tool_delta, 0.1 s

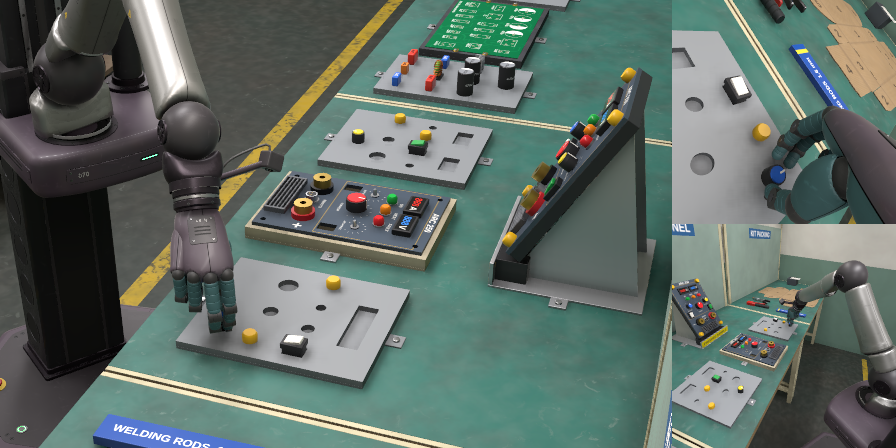R -147 836 1177, 0 100 0, 19 0 -98, 24, tips 15 27 124, 24 67 125, 6 66 125, -10 41 66, -21 39 59. Base. Camera 870, 0 51 86, 100 0 0

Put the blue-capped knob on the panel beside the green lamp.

R500500504500500500494t500502500i500496500m500496500r500500500l500500500
